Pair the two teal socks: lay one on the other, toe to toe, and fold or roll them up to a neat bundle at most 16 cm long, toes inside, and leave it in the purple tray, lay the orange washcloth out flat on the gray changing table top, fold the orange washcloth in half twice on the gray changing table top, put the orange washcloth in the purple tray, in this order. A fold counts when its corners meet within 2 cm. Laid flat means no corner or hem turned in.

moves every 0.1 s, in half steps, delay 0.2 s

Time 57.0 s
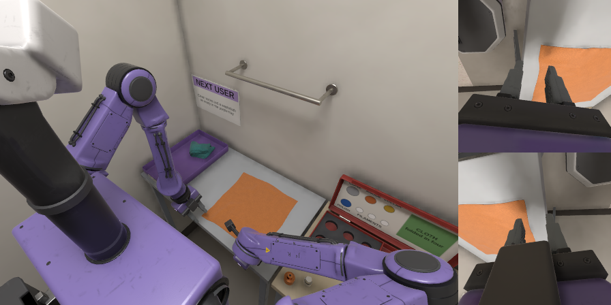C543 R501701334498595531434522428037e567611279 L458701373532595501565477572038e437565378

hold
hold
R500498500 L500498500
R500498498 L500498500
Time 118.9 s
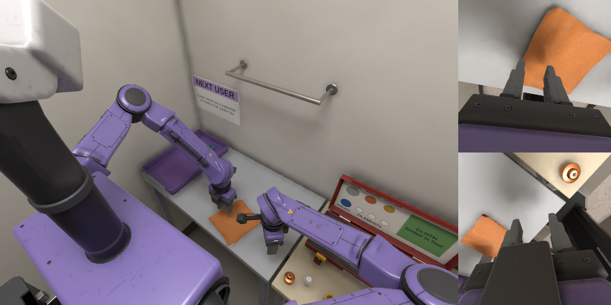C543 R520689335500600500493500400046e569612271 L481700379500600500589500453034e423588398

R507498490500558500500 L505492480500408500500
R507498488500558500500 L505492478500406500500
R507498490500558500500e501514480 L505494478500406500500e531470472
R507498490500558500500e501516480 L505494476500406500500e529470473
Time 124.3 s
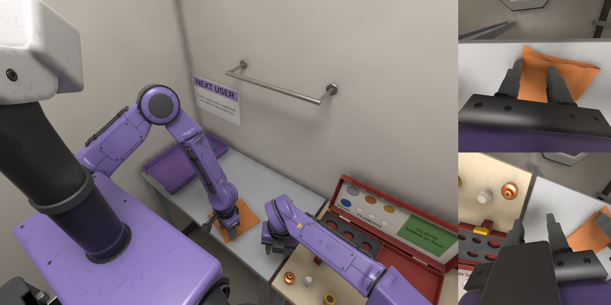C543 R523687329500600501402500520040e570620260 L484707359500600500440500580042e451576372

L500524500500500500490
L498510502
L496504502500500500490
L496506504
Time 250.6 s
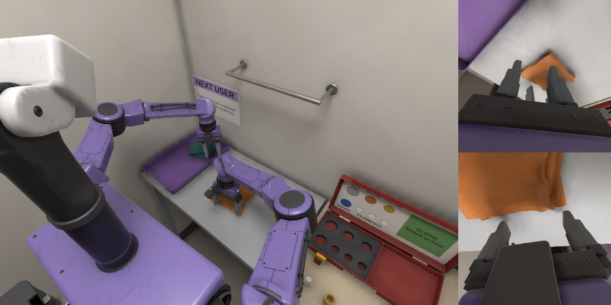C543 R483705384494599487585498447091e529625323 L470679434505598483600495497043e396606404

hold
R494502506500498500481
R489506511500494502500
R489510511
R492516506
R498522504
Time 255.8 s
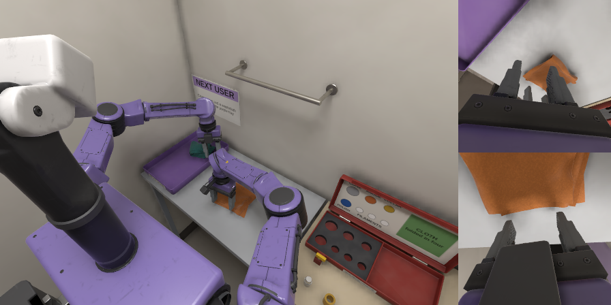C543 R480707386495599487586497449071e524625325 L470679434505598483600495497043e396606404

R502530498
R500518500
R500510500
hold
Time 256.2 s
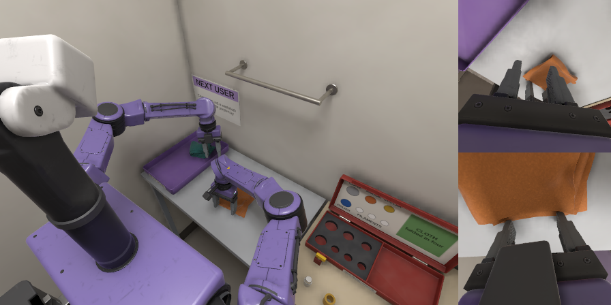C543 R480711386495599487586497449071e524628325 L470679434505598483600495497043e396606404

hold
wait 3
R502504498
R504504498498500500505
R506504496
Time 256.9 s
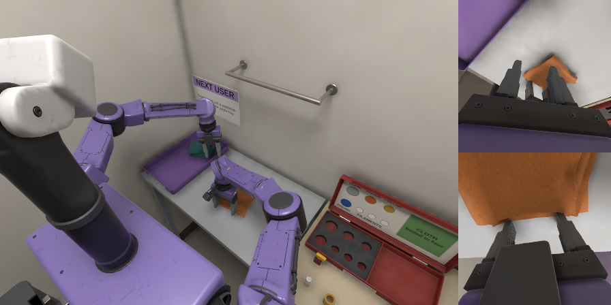C543 R480711386495599487586497449071e524628325 L470679434505598483600495497043e396606404

R506506496498502500505
R506506496
R506506496500502500504
R508506496
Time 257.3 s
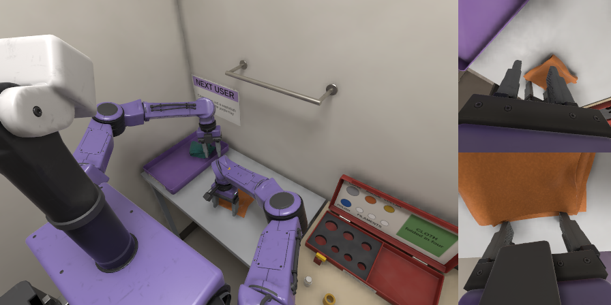C543 R481711385495599487586498449080e524628325 L470679434505598483600495497043e396606404

R506506496500502498505
R508504494
R506504494498502498504
R506504496
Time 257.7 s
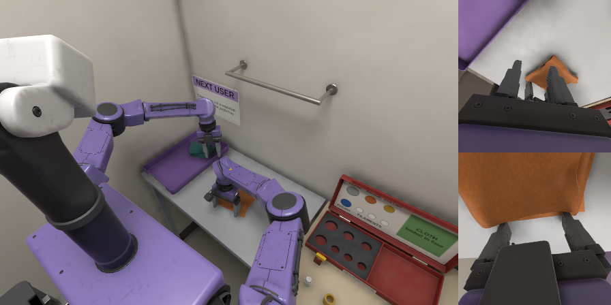C543 R482711385495599487585498448089e526628324 L470679434505598483600495497043e396606404

hold
hold
R502496498
R504484498
R504464498
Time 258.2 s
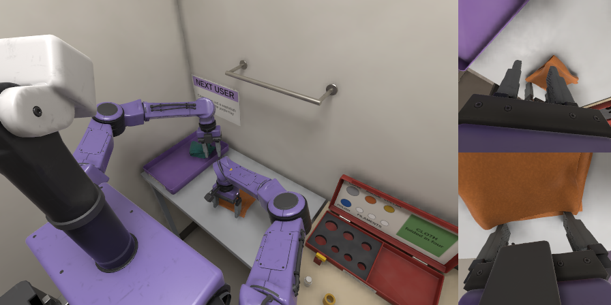C543 R482711384495599487585498448092e526628324 L470679434505598483600495497043e396606404

R508446498502500500500
R528446493508502498500
R549454485514504495500
R569466480520506493500e580472456
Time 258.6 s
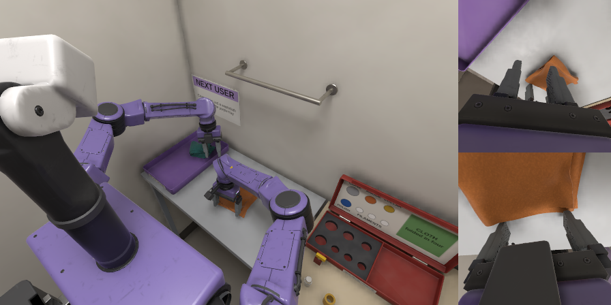C543 R483706384495599487585497448092e529624324 L470679434505598483600495497043e396606404

R573474480522506493500 Le498504500
R557482485516506493500
hold
hold
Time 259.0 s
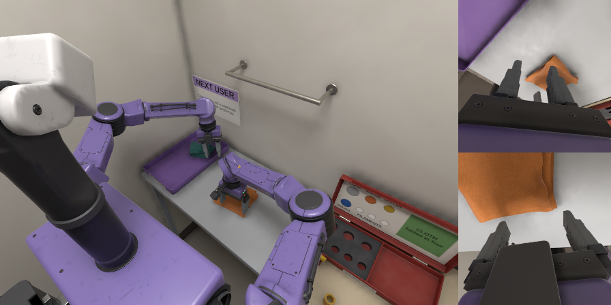C543 R493700381499600498584500445092e541620317 L470679434505598483600495497043e396606404

hold
R500500500500500500500
hold
R498502500500496500480
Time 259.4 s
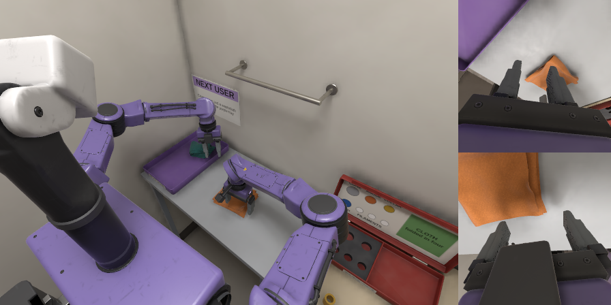C543 R495699381500600500583500444092e542619316 L470679434505598483600495497043e396606404

R486506507492480502500
R473512513484462503460
R463516520478448505500
R459520522478444505500
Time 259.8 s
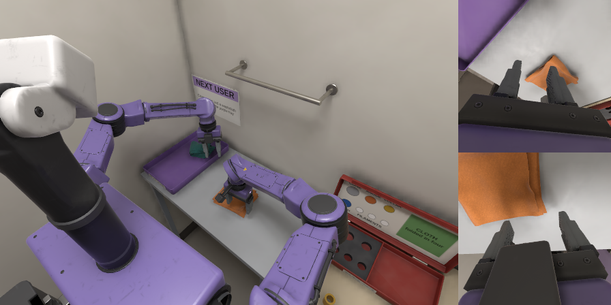C543 R495700381499600498585500448058e540620318 L470679434505598483600495497043e396606404

R469528518482456505500
R482536509
R494542504
R500542500
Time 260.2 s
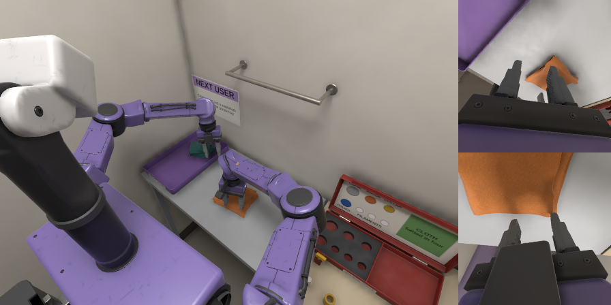C543 R489703384499599487596497473052e529622324 L470679434505598483600495497043e396606404

R500536500
R500528500
R498518500
R500510500502500500497
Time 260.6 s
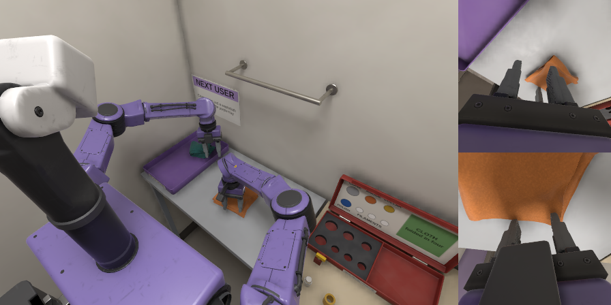C543 R489709385499599485597498476052e528626324 L470679434505598483600495497043e396606404

R500506500500500500490
hold
R502506500500500500510
hold
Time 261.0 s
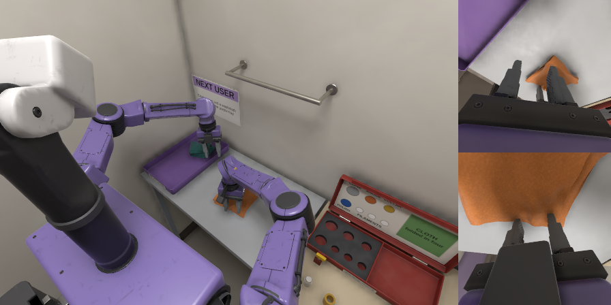C543 R488711385498599486597498476042e527626324 L470679434505598483600495497043e396606404

hold
hold
hold
R502498500
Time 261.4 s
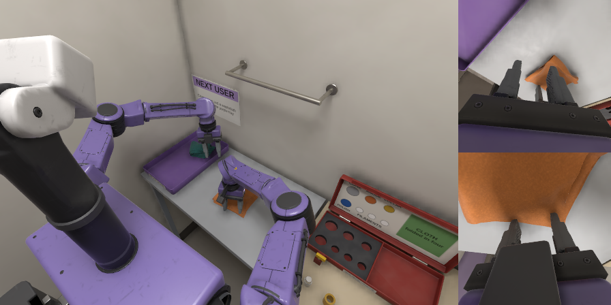C543 R488711385498599487597499476052e528626324 L470679434505598483600495497043e396606404

R502492500
R500492498498496498500
R500494498498492500500
R498502496500492500500
R500510498
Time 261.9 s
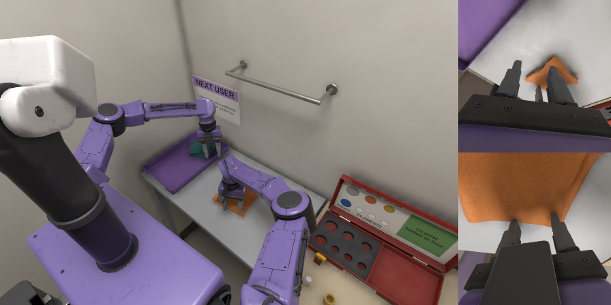C543 R489710384499599486598498478052e528626324 L470679434505598483600495497043e396606404

R500512498
hold
hold
hold
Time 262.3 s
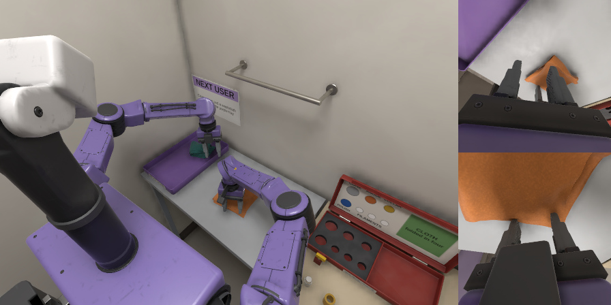C543 R488711384499599486598498479052e528626324 L470679434505598483600495497043e396606404

R500504498500508500500
R500504496498514500503
R500504494498520500500
R500504492498522500500
R500504492500524500500
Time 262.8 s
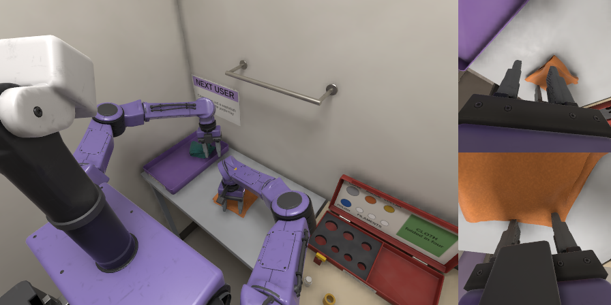C543 R488711384498599486596498473055e528626324 L470679434505598483600495497043e396606404

R500504492500524500504
R502504492500524500500
R500504494500520500503
R502504494500516500500
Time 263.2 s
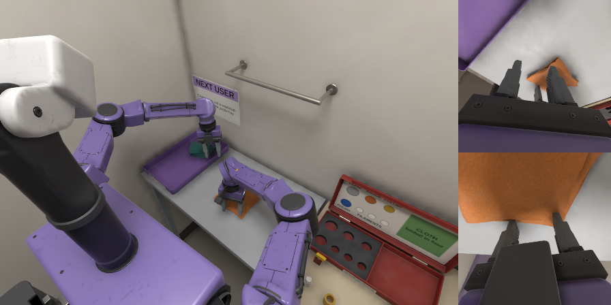C543 R488711383496599487592499461061e530627323 L470679434505598483600495497043e396606404

R500502496
R502496498
R502486498498502500505
R506460498502502498500
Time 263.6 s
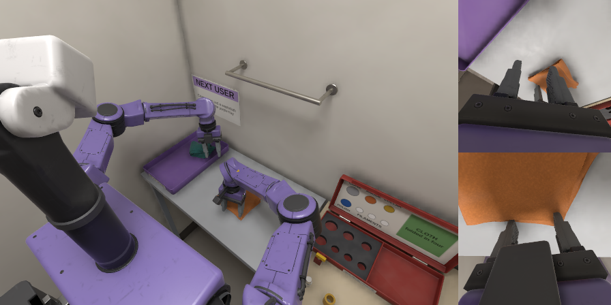C543 R488711382495599487590499456061e531627322 L470679434505598483600495497043e396606404

R516434495506504498523
R541424488516512493500
R561430479524520491500
R555452479522518491500
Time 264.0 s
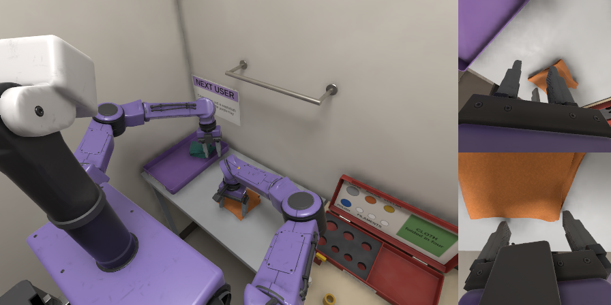C543 R490703382496599490589499454089e536622320 L470679434505598483600494497043e396606404

R535474486
hold
hold
hold
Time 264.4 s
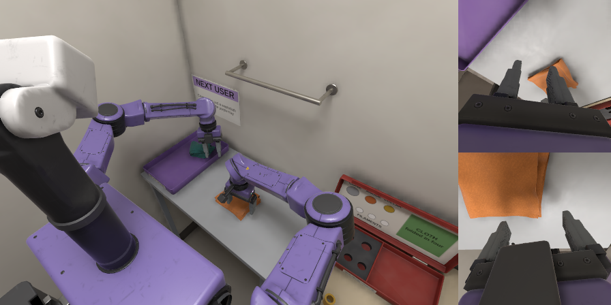C543 R497697379500600500585500447089e544617314 L470679434505598483600495497043e396606404

hold
hold
hold
R504504502500526498495
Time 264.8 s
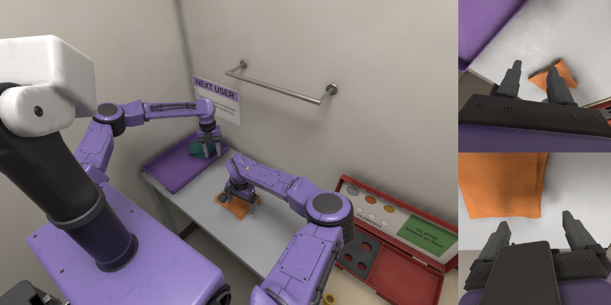C543 R497697379500600500585500447089e544617314 L470679434505598483600495497043e396606404

R508506506500552496491
R514508505500574494500
R516508507502584494495
R516508507502586494500
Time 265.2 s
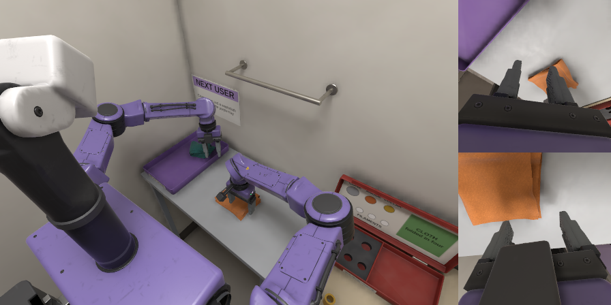C543 R498698380501600499573498431080e544617315 L470679434505598483600495497043e396606404

R514508507502586494496
R514508505500586494500
R512508505500586494496e492522506
R514508507500586492500
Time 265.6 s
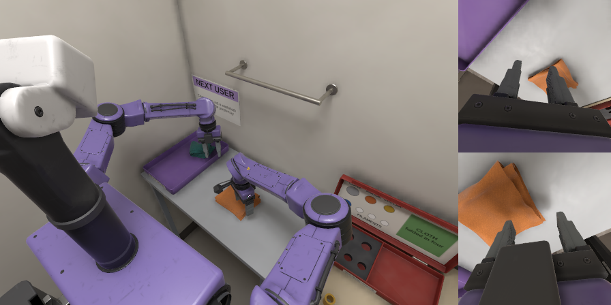C543 R501699381504600498534497406071e543619315 L470679434505598483600495497043e396606404

R512508507500586492496
R514510507500586492500 L500500500
R512508505500586494495
R514508505500586494500
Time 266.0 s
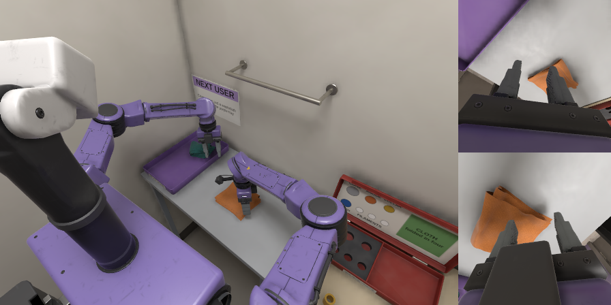C543 R503700382507600495482496402058e542622316 L470679434505598483600495497043e395606404

R514510507502586494495
R516514507500586492500
R514522507500582492500
R512536505500562494500
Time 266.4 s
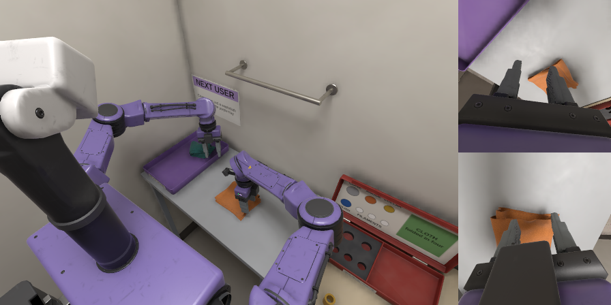C543 R506702383507599491439498421053e541625317 L470679434505598483600495497043e395606404

R508550502500540496500
R504550502
R502542500
R500524500502502500500
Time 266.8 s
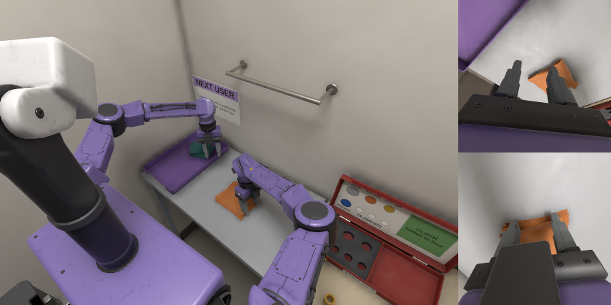C543 R507709383507599489423499437053e539629317 L470680434505598483600495497043e395606404

hold
R500504500502500500497
R500504500500500500500
hold
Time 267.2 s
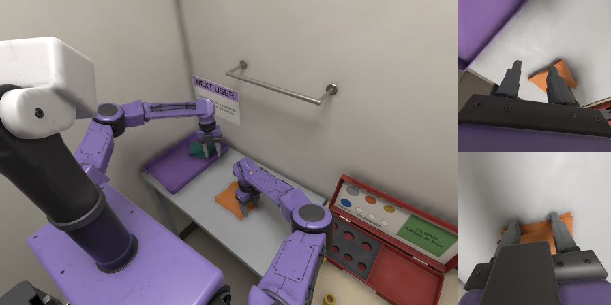C543 R507711383507599490422499437051e538631317 L470679434505598483600495497043e396606404

hold
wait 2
R502504500500500500503
R500504500
R500504498500498500500
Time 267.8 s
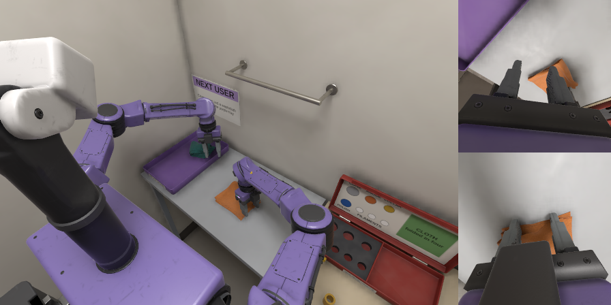C543 R507711384507599490422499437053e538631317 L470679434505598483600495497043e396606404

R498504496500498500504
R496504494
R496504494500498500505
R494504492
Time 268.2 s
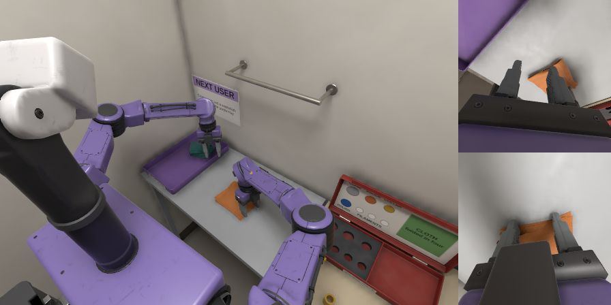C543 R506711383507599490423499437057e538631317 L470679434505598483600495497043e396606404

R496504494500496500505
hold
R500500496
R502492496
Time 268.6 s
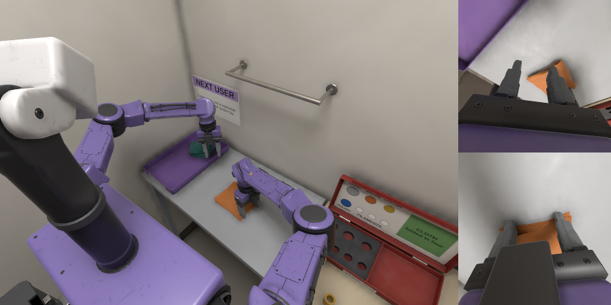C543 R506711383506599491423499436066e539631317 L470679434505598483600495497043e396606404

R506476494
R511454489500496500500
R513442485500482502508
R509442484504460506500
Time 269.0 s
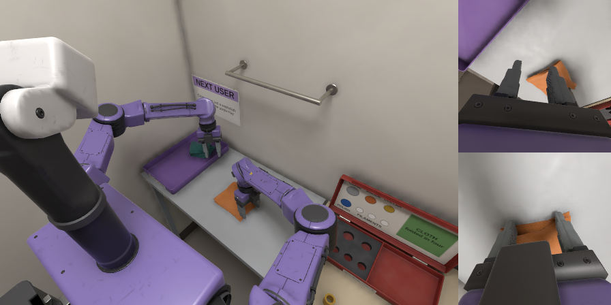C543 R506708382507599491424499435066e540629316 L470680434505598483600495497043e395606404

R503452484506440508512
R497462486508428510500e535480472
R495468488507424512507
R493472490507422512500
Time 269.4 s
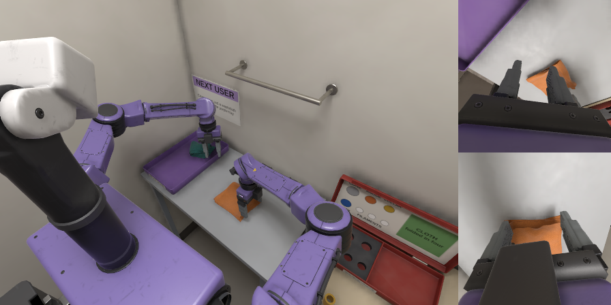C543 R507700379505600495443499418083e546623312 L470679434505598483600495497043e396606404

R496478492507434510500
R496486494
R498492496502480504500
hold
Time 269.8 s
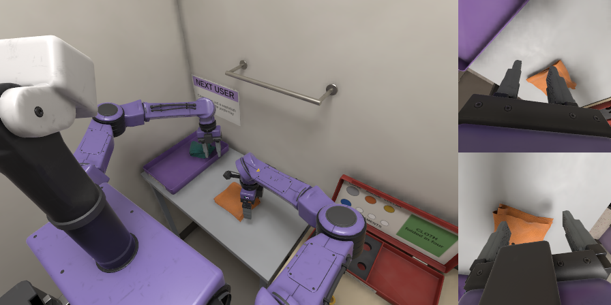C543 R506696378501600500477500403090e550621309 L470680434505598483600495497043e396606404

hold
R500500500
hold
R509486488500494500500
R524462467500482500500
R541434444500472500500 L503502490502496500500
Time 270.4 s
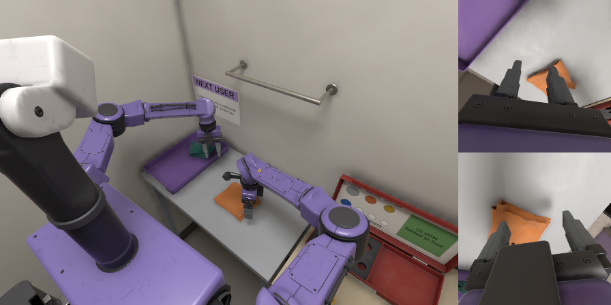C543 R506695378500600500480500402090e550621309 L470680434505598483600495497043e396606404

R550418425500464500500 L509504472504488502500
R558410411500458500500 L517508443508474506500
R563406401498454500500 L525514411512458507500
R565406395498454500500 L532520384516446509503e504466494
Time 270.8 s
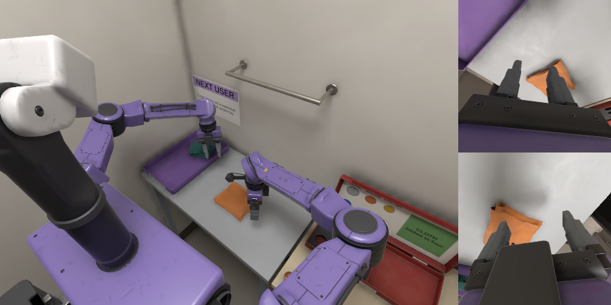C543 R513684368500600501497501400090e558613298 L471680431505599485600495502043e395605404

R567408394498454500500 L537524368519438511500e522462493
R559418403498460500500 L541530364516438509500e544466494
R546434422498466500500 L543540368514440507500e564470493
R531456446498478500500 L546554378510446503500e576482492
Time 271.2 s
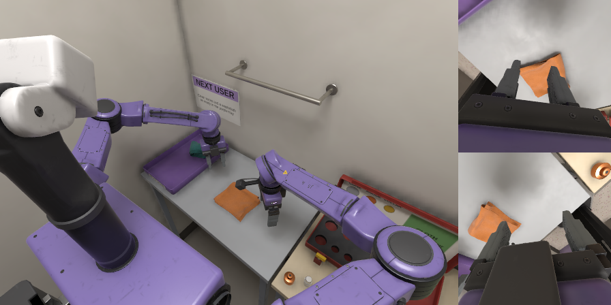C543 R522672354500600501518501402090e566604280 L475683415503600494596499528046e397600403

R519476471498486500500 L548564387508452500500e582494492
L549572395506456496500
L549576399504458494500
L542564416502466494500
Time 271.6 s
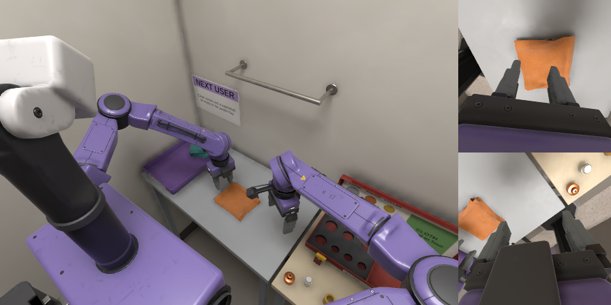C543 R527665345500600501531501405090e568601272 L484693394501600502582498557046e410598401

L527542443
hold
L504506492500496498500
hold
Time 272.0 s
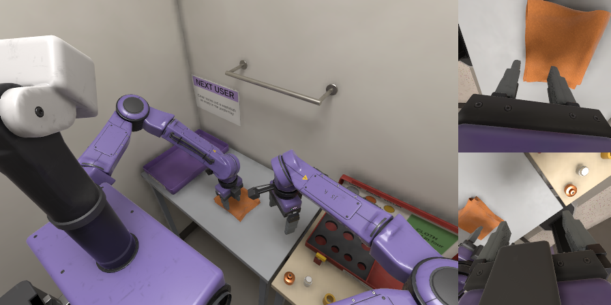C543 R528664345500600500531500405090e568601272 L489701383503600503573495568046e420599399

hold
R500500500
L500512500500498500497
L500536500500492500500
